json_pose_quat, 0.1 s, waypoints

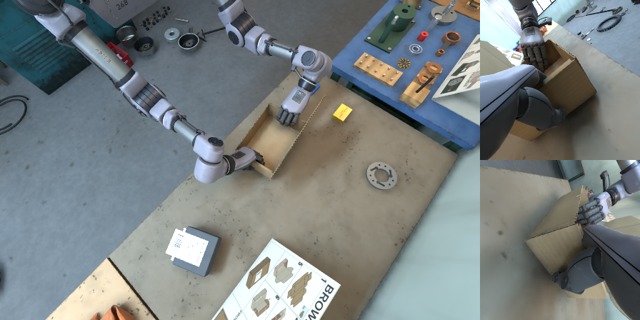R 602 -72 18, 45 20 -87, -19 97 13, 3, tips 13 41 123, 21 59 124, 5 60 125, -12 61 122, -31 62 109. L 556 167 28, 2 -16 -99, -8 98 -17, 6, tips 14 -47 122, 22 -68 124, 5 -68 123, -13 -67 121, -33 -68 109. Base. Camera 783 -271 802, -28 22 -93, 71 70 -5
{"right": {"position": [0.602, -0.072, 0.018], "rotation": [0.239, -0.076, 0.964, 0.084], "gripper": 0.003, "thumb": [0.013, 0.041, 0.123], "index": [0.021, 0.059, 0.124], "middle": [0.005, 0.060, 0.125], "ring": [-0.012, 0.061, 0.122], "little": [-0.031, 0.062, 0.109]}, "left": {"position": [0.556, 0.167, 0.028], "rotation": [0.004, -0.042, 0.996, -0.083], "gripper": 0.006, "thumb": [0.014, -0.047, 0.122], "index": [0.022, -0.068, 0.124], "middle": [0.005, -0.068, 0.123], "ring": [-0.013, -0.067, 0.121], "little": [-0.033, -0.068, 0.109]}, "base": [0.000, 0.000, 0.000]}

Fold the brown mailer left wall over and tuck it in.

{"right": {"position": [0.600, -0.073, 0.008], "rotation": [0.245, -0.076, 0.963, 0.079], "gripper": 0.000, "thumb": [0.020, 0.075, 0.103], "index": [0.021, 0.042, 0.117], "middle": [0.005, 0.051, 0.121], "ring": [-0.012, 0.055, 0.120], "little": [-0.031, 0.060, 0.109]}, "left": {"position": [0.555, 0.166, 0.027], "rotation": [0.003, -0.043, 0.996, -0.077], "gripper": 0.000, "thumb": [0.021, -0.076, 0.104], "index": [0.021, -0.054, 0.120], "middle": [0.005, -0.063, 0.122], "ring": [-0.013, -0.063, 0.120], "little": [-0.033, -0.066, 0.109]}}
